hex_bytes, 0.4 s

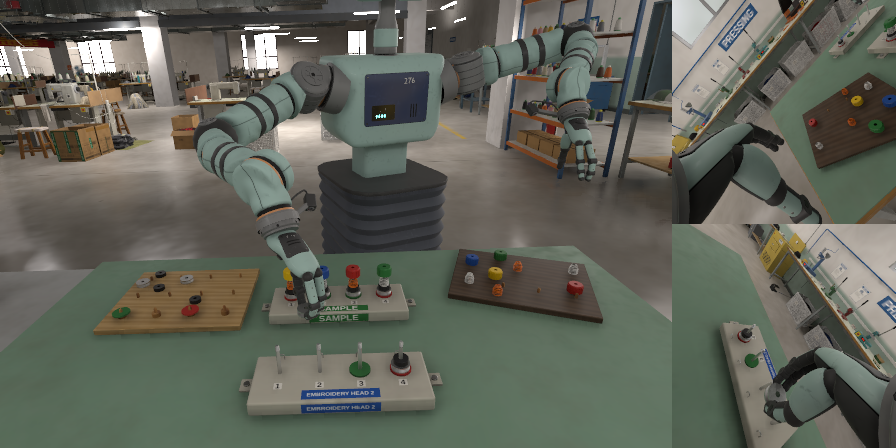R -56 342 523, -1 100 1, 51 1 -86, 21, tips 13 22 104, 20 55 105, 6 56 105. L 521 251 897, 0 100 0, -1 0 100, 81, tips 13 10 103, 18 -89 104, 3 -90 105. Base. Camera 457, -1 37 93, 100 3 0

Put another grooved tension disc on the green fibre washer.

A0BB2A8AD7FF7FB80FED68008008008008008008008008007F6801803800800800000800800800800800800800800800800800800
